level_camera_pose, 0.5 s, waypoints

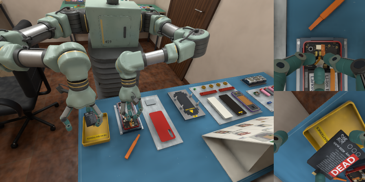R -156 431 251, 2 97 -23, 77 13 63, 95, tips 0 -61 146, 52 28 146, -40 25 147. L 18 481 312, 13 91 -40, -69 -20 -69, 16, tips 0 16 147, 14 -8 147, -14 -8 146. Base. Camera 1345, 6 71 70, 100 -9 0
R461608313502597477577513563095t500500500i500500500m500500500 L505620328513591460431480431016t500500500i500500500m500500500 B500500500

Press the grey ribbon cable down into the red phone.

R461608313502597477577513563080i494499500m507499499 L505625327513590460431479431016i500499500
